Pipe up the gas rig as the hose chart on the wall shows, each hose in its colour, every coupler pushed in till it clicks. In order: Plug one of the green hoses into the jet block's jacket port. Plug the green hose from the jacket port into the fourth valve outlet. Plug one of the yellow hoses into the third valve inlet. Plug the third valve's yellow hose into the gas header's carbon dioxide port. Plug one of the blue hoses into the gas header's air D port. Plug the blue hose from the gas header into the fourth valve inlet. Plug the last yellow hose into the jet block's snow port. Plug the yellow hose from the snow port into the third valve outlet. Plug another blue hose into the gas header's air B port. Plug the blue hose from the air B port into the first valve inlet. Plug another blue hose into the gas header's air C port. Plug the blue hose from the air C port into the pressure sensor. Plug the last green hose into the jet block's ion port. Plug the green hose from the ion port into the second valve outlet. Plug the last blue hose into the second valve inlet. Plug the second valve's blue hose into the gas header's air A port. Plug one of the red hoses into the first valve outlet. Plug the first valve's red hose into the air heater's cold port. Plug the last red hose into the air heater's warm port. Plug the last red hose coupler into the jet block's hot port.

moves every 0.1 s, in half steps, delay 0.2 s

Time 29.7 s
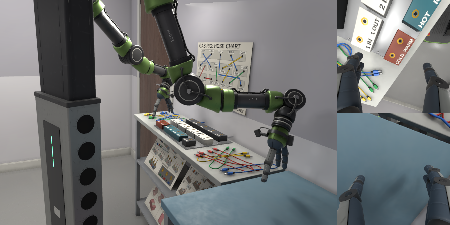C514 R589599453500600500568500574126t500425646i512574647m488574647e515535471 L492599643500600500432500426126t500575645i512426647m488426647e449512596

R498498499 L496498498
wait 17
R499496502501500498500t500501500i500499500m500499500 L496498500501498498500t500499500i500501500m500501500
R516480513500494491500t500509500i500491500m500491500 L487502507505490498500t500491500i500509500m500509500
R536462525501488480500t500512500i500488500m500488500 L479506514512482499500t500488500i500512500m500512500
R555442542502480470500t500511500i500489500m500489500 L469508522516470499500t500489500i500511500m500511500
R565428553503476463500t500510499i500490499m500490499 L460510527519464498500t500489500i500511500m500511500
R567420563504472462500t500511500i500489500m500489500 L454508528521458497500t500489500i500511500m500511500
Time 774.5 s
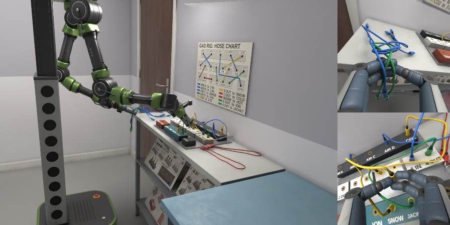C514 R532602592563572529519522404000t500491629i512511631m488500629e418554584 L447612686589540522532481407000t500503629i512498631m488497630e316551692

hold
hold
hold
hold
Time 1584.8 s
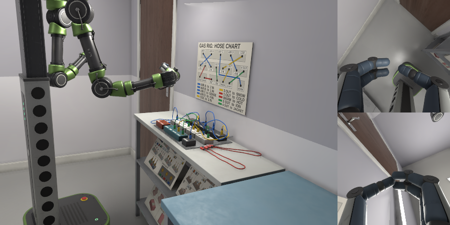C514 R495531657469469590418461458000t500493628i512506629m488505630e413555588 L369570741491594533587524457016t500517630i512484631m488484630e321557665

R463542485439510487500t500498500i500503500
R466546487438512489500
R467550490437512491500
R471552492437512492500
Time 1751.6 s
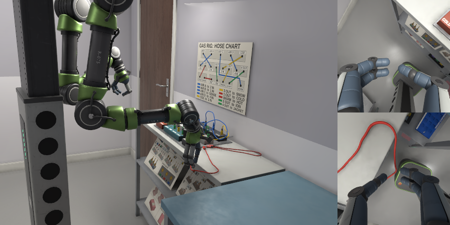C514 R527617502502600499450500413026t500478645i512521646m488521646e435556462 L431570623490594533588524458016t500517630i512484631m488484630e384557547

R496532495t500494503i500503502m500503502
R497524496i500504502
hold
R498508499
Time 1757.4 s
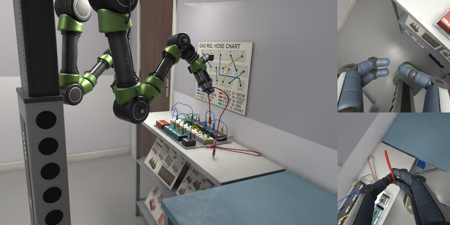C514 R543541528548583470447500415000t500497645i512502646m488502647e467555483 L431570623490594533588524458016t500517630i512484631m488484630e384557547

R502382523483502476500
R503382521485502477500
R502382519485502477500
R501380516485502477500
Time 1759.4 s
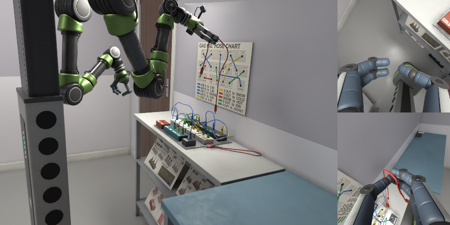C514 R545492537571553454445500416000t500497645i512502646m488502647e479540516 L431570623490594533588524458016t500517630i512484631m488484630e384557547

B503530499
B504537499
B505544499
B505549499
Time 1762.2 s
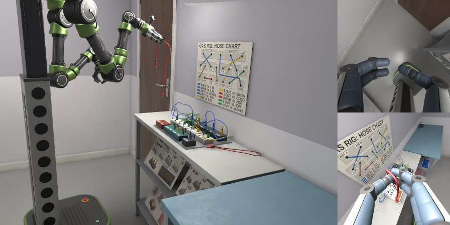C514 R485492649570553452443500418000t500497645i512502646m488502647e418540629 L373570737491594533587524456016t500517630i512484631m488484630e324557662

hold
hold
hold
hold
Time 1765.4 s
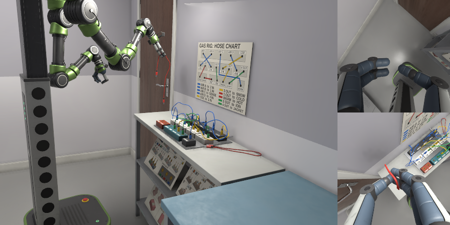C514 R488514712552585490482500402000t500497645i512502646m488502647e425525644 L373570737491594533587524456016t500517630i512484631m488484630e324557662

hold
hold
hold
hold
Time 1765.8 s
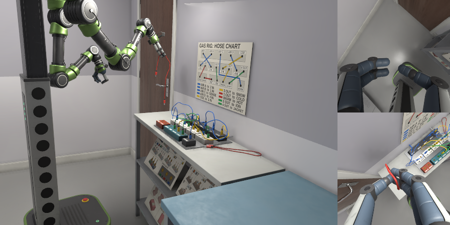C514 R488514712552585491482500402000t500497645i512502646m488502647e425525644 L373570737491594533587524456016t500517630i512484631m488484630e324557662

hold
hold
hold
hold
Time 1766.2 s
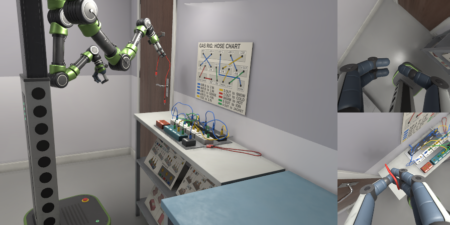C514 R488514712552585491482500402000t500497645i512502646m488502647e425525644 L373570737491594533587524456016t500517630i512484631m488484630e324557662

hold
hold
hold
hold
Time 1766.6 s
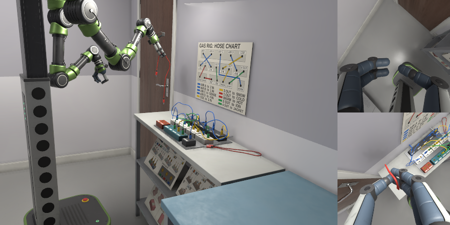C514 R488514712552585491482500402000t500497645i512502646m488502647e425525644 L373570737491594533587524456016t500517630i512484631m488484630e324557662

hold
hold
hold
hold
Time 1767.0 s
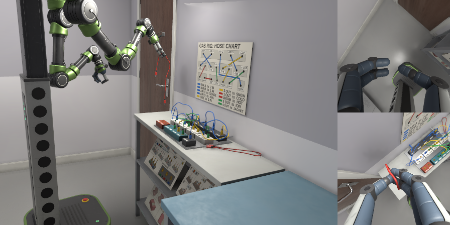C514 R488514712552585491482500402000t500497645i512502646m488502647e425525644 L373570737491594533587524456016t500517630i512484631m488484630e324557662

hold
hold
hold
hold
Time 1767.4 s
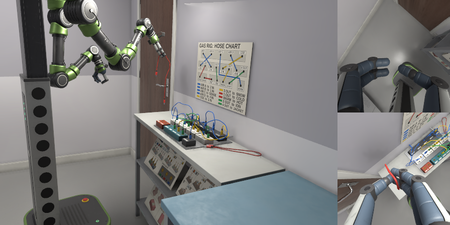C514 R488514712552585491482500402000t500497645i512502646m488502647e425525644 L373570737491594533587524456016t500517630i512484631m488484630e324557662

hold
hold
hold
hold
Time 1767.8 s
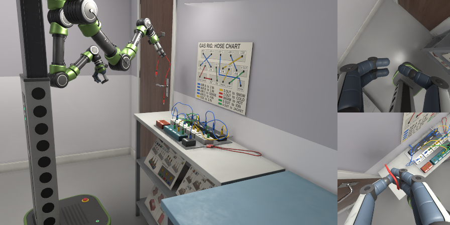C514 R488514712552585491482500402000t500497645i512502646m488502647e425525644 L373570737491594533587524456016t500517630i512484631m488484630e324557662

hold
hold
hold
hold
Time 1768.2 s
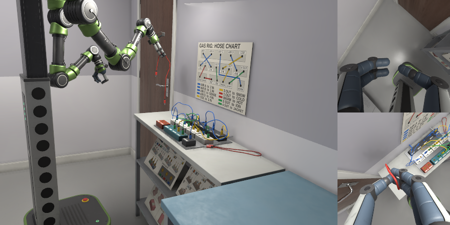C514 R488514712552585491482500402000t500497645i512502646m488502647e425525644 L373570737491594533587524456016t500517630i512484631m488484630e324557662

hold
hold
hold
hold
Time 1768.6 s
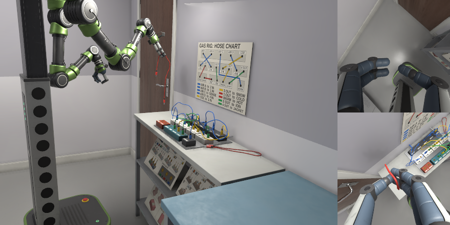C514 R488514712552585491482500402000t500497645i512502646m488502647e425525644 L373570737491594533587524456016t500517630i512484631m488484630e324557662

hold
hold
hold
R499502497
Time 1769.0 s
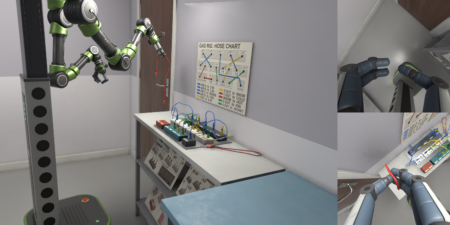C514 R488514712552585491482500402000t500497645i512502646m488502647e425525644 L373570737491594533587524456016t500517630i512484631m488484630e324557662

R499516497501498503500
R499534497502496505500
R499554497502496510500
R497570496502494510500
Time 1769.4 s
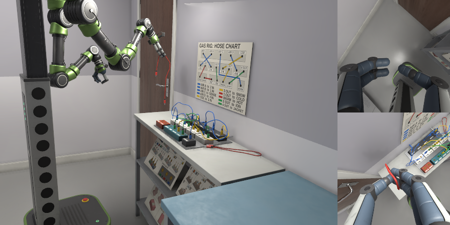C514 R488515712552585491482500402000t500497645i512502646m488502647e425525644 L373570737491594533587524456016t500517630i512484631m488484630e324557662

R496580495503494513500
R495586493503492513500
R493584487503492513500
R490584484503492513500
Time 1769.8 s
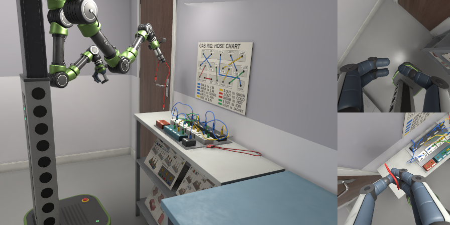C514 R487527712546588493486500401000t500497645i512502646m488502647e424531638 L373570737491594533587524456016t500517630i512484631m488484630e324557662

R488584480501492512500
R486582475501494512500
R485580472501494512500
R482580469501494512500
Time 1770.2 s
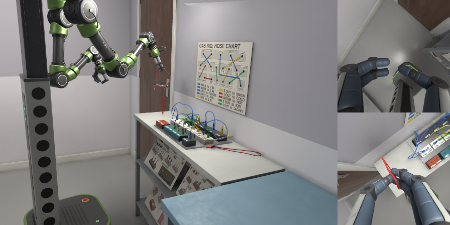C514 R486540711541591496490500401000t500497645i512502646m488502647e423535633 L373570737491594533587524456016t500517630i512484631m488484630e324557662

R481580466502494510500
R482578464502494510500
R483578462502494510500
R483576462502494510500
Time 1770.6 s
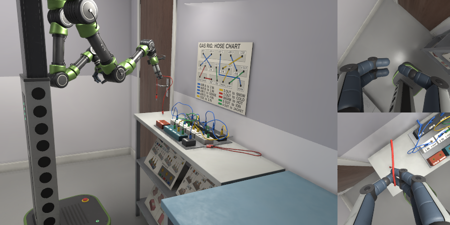C514 R483553706535593497493500400000t500497645i512502646m488502647e421541626 L373570737491594533587524456016t500517630i512484631m488484630e324557662

R482576460502494510500
R482576460500494509500
R482576457499496511500
R484574456499496511500
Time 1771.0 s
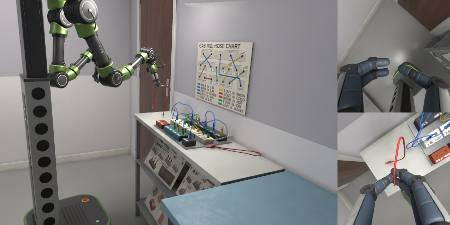C514 R480568700530595499497500400000t500497645i512502646m488502647e416547616 L373570737491594533587524456016t500517630i512484631m488484630e324557662

R485574454501496512500
R488574453502494510500
R489574452500494509500
R490572450500496509500
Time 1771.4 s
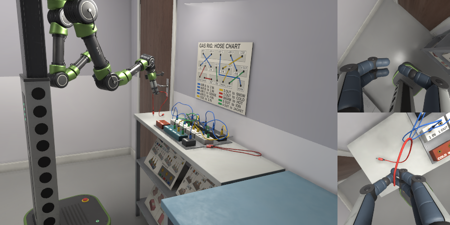C514 R478579694525597500499500400000t500497645i512502646m488502647e414550611 L373570737491594533587524456016t500517630i512484631m488484630e324557662

R490570450500496509500
R491572448500496509500
R493570447500494509500
R496570446500494509500
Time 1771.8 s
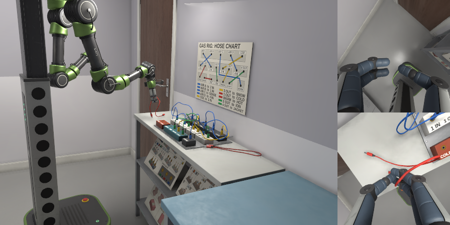C514 R476591686519598500502500400000t500497645i512502646m488502647e411553604 L373570737491594533587524456016t500517630i512484631m488484630e324557662

R499568445499496511500
R501568445499496511500
R502568443499496511500
R504564444500496509500
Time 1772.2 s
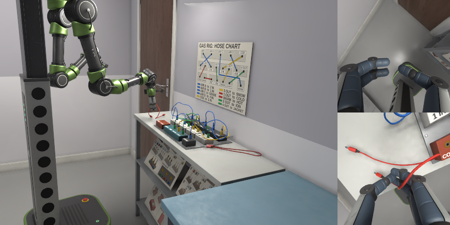C514 R475603678514599501505500400000t500497645i512502646m488502647e408555598 L373570737491594533587524456016t500517630i512484631m488484630e324557662

R504554453501496507500
R502542461500496504500
R501526476
R500512487499498502500
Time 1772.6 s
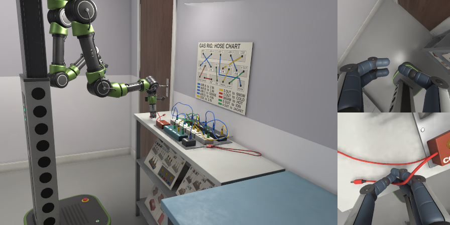C514 R476614668508600501507500400000t500497645i512502646m488502647e407556594 L373570737491594533587524456016t500517630i512484631m488484630e324557662

hold
hold
R498500499
hold
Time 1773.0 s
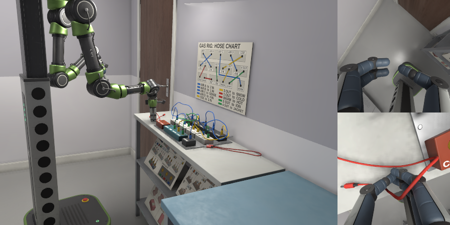C514 R476617666507600501509500400000t500497645i512502646m488502647e407556594 L373570737491594533587524456016t500517630i512484631m488484630e324557662

hold
Rt500509495i500493496m500492495
Rt500495499i500506500m500506499
Rt500480500i500520500m500519499
Rt500475501i500520500m500524500
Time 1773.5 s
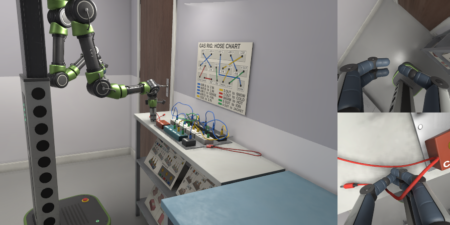C514 R476617666507600500509500400000t500497645i512502646m488502647e407556594 L373570737491594533587524456016t500517630i512484631m488484630e324557662

Ri500521501m500522501
hold
Ri500507500m500506500
hold
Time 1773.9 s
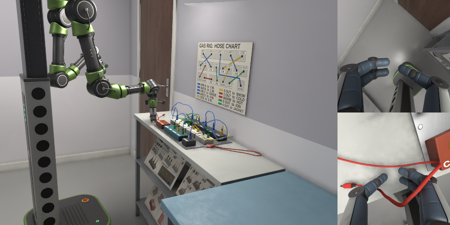C514 R476617666507600500509500400029t500475646i512521646m488522647e407556594 L373570737491594533587524456016t500517630i512484631m488484630e324557662

hold
hold
hold
hold
hold
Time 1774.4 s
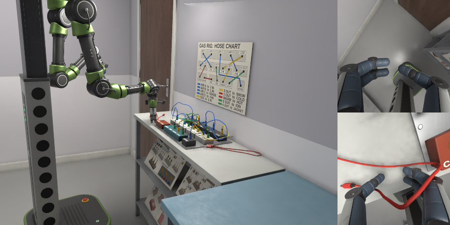C514 R476617666507600500509500400039t500471646i512528647m488528647e407556594 L373570737491594533587524456016t500517630i512484631m488484630e324557662

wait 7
R499494497
R499490497
R500478496
R499462493
R498442486
R498420477
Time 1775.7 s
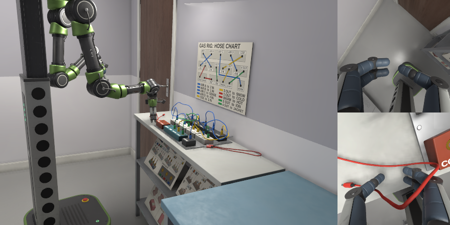C514 R476616666507600500509500400040t500471646i512528647m488528647e407556593 L373570737491594533587524456016t500517630i512484631m488484630e324557662

R500402469
R503388459
R505392455
R506408458
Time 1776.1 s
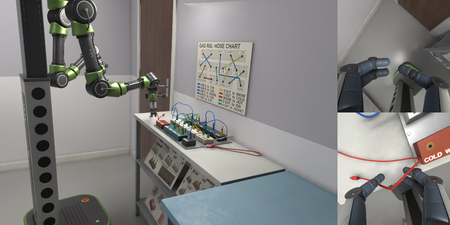C514 R476604663507600501509500400040t500471646i512528647m488528647e406556592 L373570737491594533587524456016t500517630i512484631m488484630e324557662

R505436469
R503464481
hold
hold
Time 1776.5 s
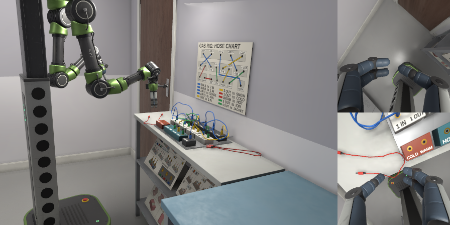C514 R477588656507600501509500400040t500471646i512528647m488528647e406556591 L373570737491594533587524456016t500517630i512484631m488484630e324557662

hold
hold
Rt500493502i500507502m500507502
Rt500478504i500522504m500521504
Rt500466502i500534502m500536502
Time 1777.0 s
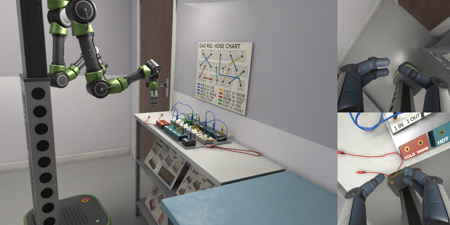C514 R478587655507600500509500400040t500471646i512528647m488528647e407556591 L373570737491594533587524456016t500517630i512484631m488484630e324557662

Rt500465499i500535499m500537498
Rt500473496i500528496m500527496
hold
Rt500493498
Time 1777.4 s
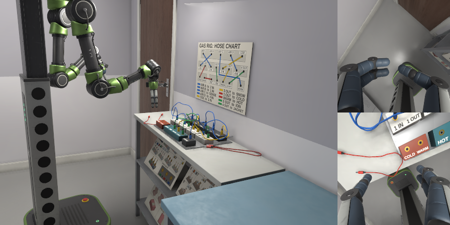C514 R478587655507600500509500400118t500432648i512567649m488568648e407556591 L373570737491594533587524456016t500517630i512484631m488484630e324557662

hold
R498496499501500498500t500503500i500496500m500496500
R496482503498492490500t500512500i500488500m500488500
R494466508497484480500
R490460515491470469500t500510499i500489499m500490499
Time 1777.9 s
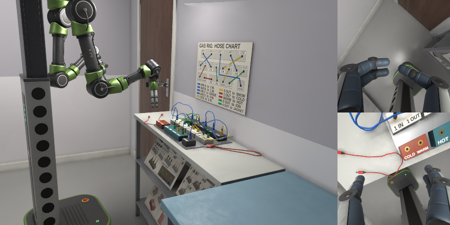C514 R478587655507600501508500400126t500426646i512573647m488572647e407556591 L373570737491594533587524456016t500517630i512484631m488484630e324557662

R486464520490462459500t500510499i500489499m500490499
R485474521487456455500t500511500i500489500m500489500
R484482523486454452500t500512500i500488500m500488500
R485488521486452452500t500512499i500487497m500488497
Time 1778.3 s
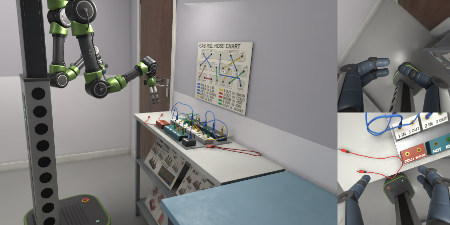C514 R477582657522598499521494402101t500440646i512558647m488558647e405556591 L373570737491594533587524456016t500517630i512484631m488484630e324557662

R485492521484450452500t500511495i500488493m500488493
R486496522483450453500t500512489i500487487m500487487
R486498522482450455500t500513485i500488487m500487487
R486500522482450457500t500512489i500489491m500489491
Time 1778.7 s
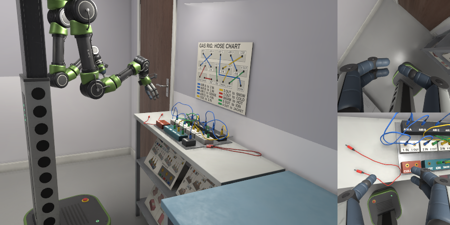C514 R475579662550587501545475414067t500456643i512540642m488540642e398557588 L373570737491594533587524456016t500517630i512484631m488484630e324557662

R487500520482450457500t500511494i500489496m500490496
R486502520482448457500t500510498i500490499m500491499
R486502520481448459500t500511499i500488499m500488499
R488504519481448459500t500504498i500498499m500497499
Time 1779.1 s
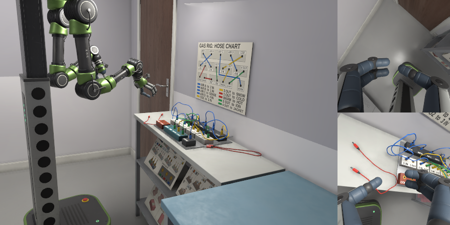C514 R474579665567574509557457430041t500469631i512528631m488528631e395558585 L373570737491594533587524456016t500517630i512484631m488484630e324557662

R488504519480448460500t500511494i500492496m500492496
R491506518478448460500t500504500i500499500m500499500
R490506520477448461500t500509496i500492497m500493497
R490506520477448461500t500499503i500499502m500499502
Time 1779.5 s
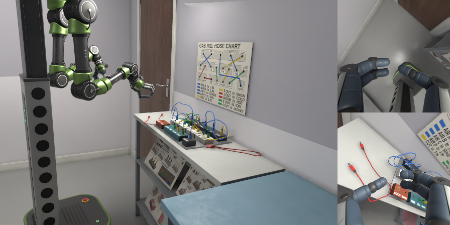C514 R472579669578559523562436454023t500479628i512520630m488520630e391558581 L373570737491594533587524456016t500517630i512484631m488484630e324557662

R491508518476448463500t500504498i500496499m500496499
R491510518476446463500t500511495i500492497m500491497
R491510518474446462500t500499502i500501501m500501501
R493512519473446464500m500503502
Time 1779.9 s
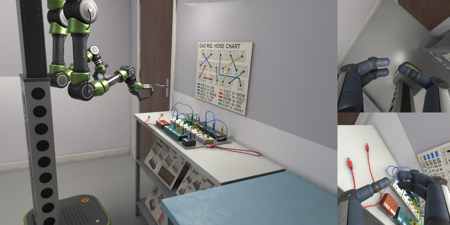C514 R471580673580545540555419482014t500484628i512515629m488515630e389558577 L373570737491594533587524456016t500517630i512484631m488484630e324557662

R494512517473446464500
R495512518473446466500
R495514518473446466500
R495516518472448468500t500499500
